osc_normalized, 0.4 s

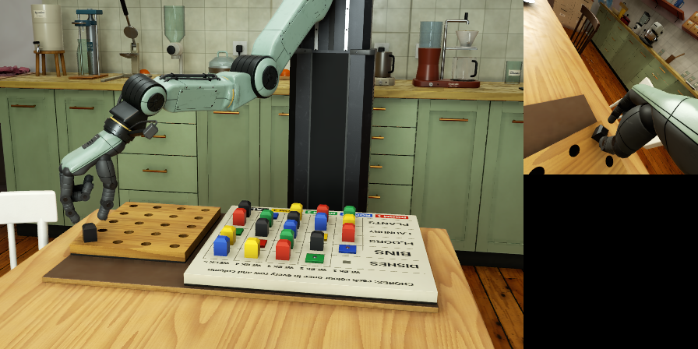R 750 -363 91, 1 -1 -100, 61 -79 1, 18, tips 19 30 149, 20 82 150, 8 52 90, -13 49 80. Camera 1775 248 463, -94 -23 -25, -24 97 1

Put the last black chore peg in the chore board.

[-0.002, -0.004, -0.101, 0.000, 0.000, 0.000, 0.69, 0.000, 0.000, 0.000, 0.000, 0.000, 0.000, 0.000, 0.000, 0.000, 0.000, 0.000, 0.000]
